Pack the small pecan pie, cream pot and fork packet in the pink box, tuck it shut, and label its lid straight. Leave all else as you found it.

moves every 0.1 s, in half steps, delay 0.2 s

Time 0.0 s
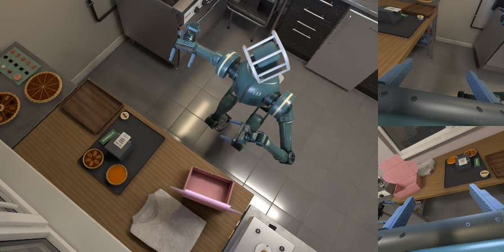C567 R496787466465537414412519544110e509835544 L567835387420540544551507586110e665864353

hold
R500496500 L500496500
R500484500e500484500 L500484500e500484500
R500470500e499470497 L500470500e502468501
R500458500e500458500 L500458500e500458500
R500450500e502446505 L500450500e495454496
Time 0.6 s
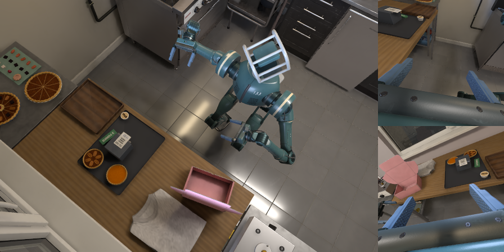C567 R496783466465537414412519544110e509831544 L567831387420540544551507585110e664860353

R500452500e502450505 L500452500e495456496
R500458500e501458503 L500458500e498460499
R500462500e500462500 L500462500e501462503
R500460500e499460497 L500460500e502458501
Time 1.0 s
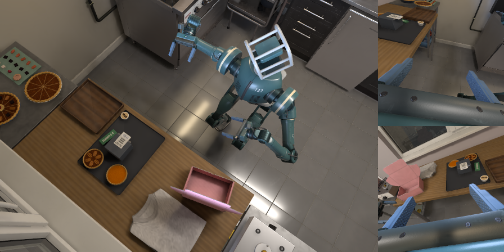C567 R496773466465537414412519544110e510821545 L567821387420541545551507585110e664851352

R500458500e500458500 L500458500e500458500
R500458500e500460500 L500458500e500458500
R500460500e499460497 L500460500e500460500
R500462500e499464497 L500464500e502462501
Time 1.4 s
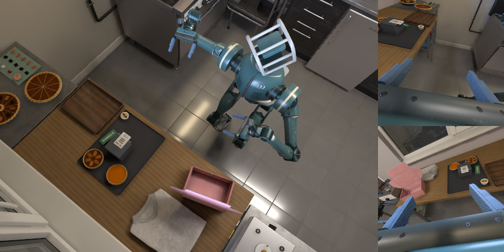C567 R496764466465537414412519544110e510812545 L567812387420540544551507585110e664842352

R500470500e498472495 L500470500e505466504
R500484500e496488492 L500484500e507478505
Re499498497
hold
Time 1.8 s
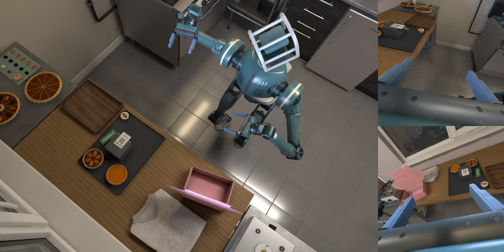C567 R497758466465537414412519544110e509806544 L567806387420540544551508586110e665835353

R500500500
hold
hold
B501499502
B502495507
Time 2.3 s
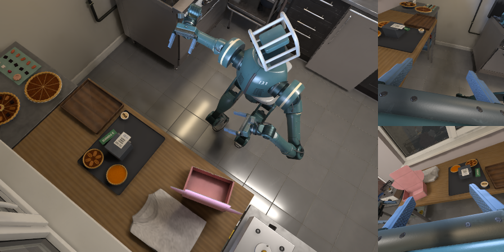C567 R496758466465537414412519544110e509806544 L567806387420540544551507586110e665835353

B504490514
B507485521
B509482527
B511478532
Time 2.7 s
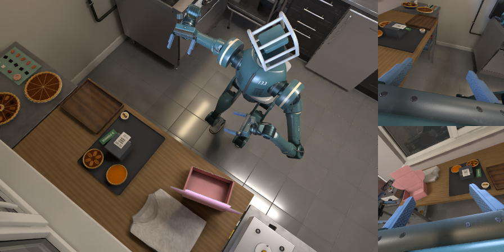C567 R494758464467537413411519542110e502806541 L566806387419540542549507587110e665835356

B513474537
B515471542
B516469546
B517467549
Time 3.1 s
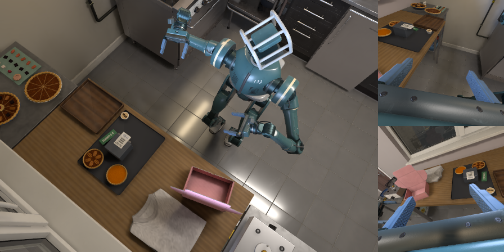C567 R484758454476537410407518532110e483806530 L564806384415540534540508591110e666835364

B518465552
B519464553
B520463554
B519463554
